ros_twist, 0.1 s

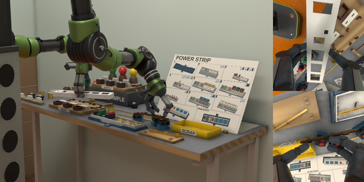R 483 -346 62, 21 -9 -97, 49 87 3, 44, tips 0 -31 130, 12 33 131, -12 28 130. L 565 52 107, -1 0 -100, 99 16 -1, 51, tips 0 33 145, 12 -35 146, -12 -35 146. Base. Camera -957 -877 444, 90 40 -18, 40 -92 0

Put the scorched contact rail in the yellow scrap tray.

right_twist: {linear: {x: 0.030, y: -0.220, z: -0.009}, angular: {x: 0.00, y: 0.00, z: 0.00}}
right_gripper: {position: 0.029}
right_thumb: {thumb_x: 0.000, thumb_y: 0.000, thumb_z: 0.000}
right_index: {index_x: 0.000, index_y: 0.000, index_z: 0.000}
right_middle: {middle_x: 0.000, middle_y: 0.000, middle_z: 0.000}
left_twist: {linear: {x: 0.000, y: 0.000, z: 0.000}, angular: {x: 0.00, y: 0.00, z: 0.00}}
left_gripper: {position: 0.037}
left_thumb: {thumb_x: 0.000, thumb_y: 0.000, thumb_z: 0.000}
left_index: {index_x: 0.000, index_y: 0.000, index_z: 0.000}
left_middle: {middle_x: 0.000, middle_y: 0.000, middle_z: 0.000}
cmd_vel: {linear: {x: 0.000, y: 0.000}, angular: {z: 0.00}}
